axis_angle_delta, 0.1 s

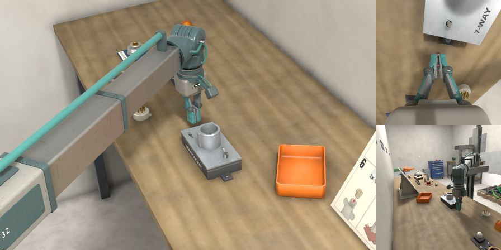R 671 -692 35, 0 0 -100, -24 97 0, 2. Base. Camera -614 -218 971, 77 -27 -57, -38 -92 -7

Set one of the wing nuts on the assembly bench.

position: 0.1 0.0 -1.0; rotation: -0.23 -0.94 -0.24 0.2; gripper: 0.0
base: 0.0 0.0 0.0
